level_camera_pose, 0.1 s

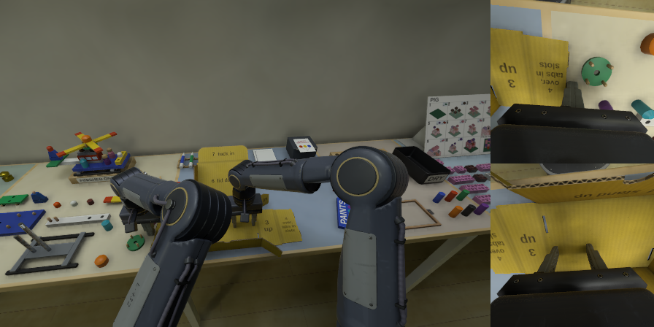R -4 598 432, 0 100 1, -99 0 -12, 54. L -317 601 399, -3 100 0, -99 -3 -10, 0. Base. Camera 613, 0 62 79, 100 0 0
R499650358500600501401500488054 L421650350497600500401497490000 B500500500

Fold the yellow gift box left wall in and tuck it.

R499653357500600500401500488054 L423651350498600500401498490000
